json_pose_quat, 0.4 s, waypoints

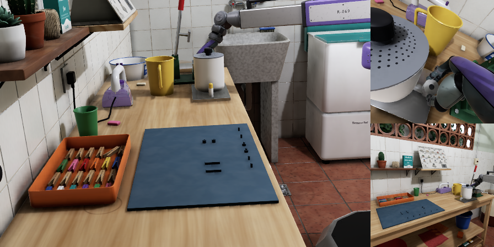R 436 -662 76, 1 32 -95, 81 -55 -18, 26, tips 6 26 121, 25 66 123, 7 70 123, -8 28 68, -17 30 58. Base. Camera 1529 1010 513, -47 -82 -32, -86 51 -6
{"arm": {"position": [0.436, -0.662, 0.076], "rotation": [0.140, -0.878, -0.452, -0.077], "gripper": 0.026, "thumb": [0.006, 0.026, 0.121], "index": [0.025, 0.066, 0.123], "middle": [0.007, 0.070, 0.123], "ring": [-0.008, 0.028, 0.068], "little": [-0.017, 0.030, 0.058]}, "base": [0.000, 0.000, 0.000]}

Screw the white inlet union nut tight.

{"arm": {"position": [0.436, -0.665, 0.076], "rotation": [0.131, -0.911, -0.381, -0.085], "gripper": 0.011, "thumb": [0.022, 0.059, 0.107], "index": [0.021, 0.050, 0.119], "middle": [0.006, 0.054, 0.117], "ring": [-0.008, 0.029, 0.063], "little": [-0.016, 0.031, 0.057]}}
